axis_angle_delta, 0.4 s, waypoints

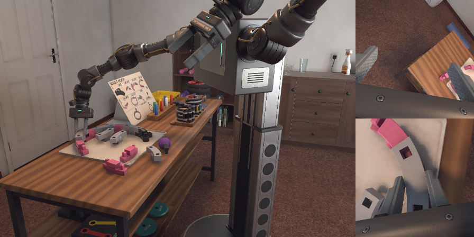R 649 -414 72, 17 43 -89, 93 -36 0, 33. L 420 376 522, 73 -16 -66, -3 -98 21, 110. Base. Camera 698 1062 597, -35 -88 -31, -93 37 0

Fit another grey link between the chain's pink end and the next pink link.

right position: -0.1 -0.1 -1.1; rotation: 0.28 -0.12 -0.95 0.7; gripper: 0.0
left position: 0.0 0.0 0.0
base: 0.0 0.0 0.0
